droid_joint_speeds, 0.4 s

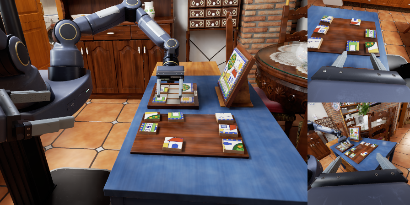R joints 76 22 5 105 52 90 41, 323 -416 242, 64 74 -23, 73 -67 -14, 110. L joints 34 65 42 89 -11 40 88, 515 53 77, -1 -78 -63, -100 0 0, 74. Torso joints 464. Base. Camera 577 -806 435, -13 90 -41, 99 12 -5

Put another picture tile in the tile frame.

[0.00, 0.00, 0.00, 0.00, 0.00, 0.00, 0.00, 0.00, -0.46, 0.03, -0.15, 0.27, 0.06, -0.54, 0.26, 0.33, 0.000, 0.000, 0.000, 0.000]
